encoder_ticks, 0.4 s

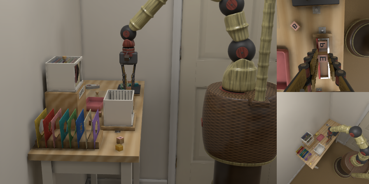R joints 8 16 29 92 0 42 79, 589 -73 102, 0 0 -100, -100 -7 0, 23. Torso joints 244. Camera 351 1686 594, 10 -95 -29, -99 -11 1
2133,2232,2376,3100,2046,2531,2943,23,244

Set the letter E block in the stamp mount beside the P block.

2131,2277,2368,3064,2031,2575,2956,17,244
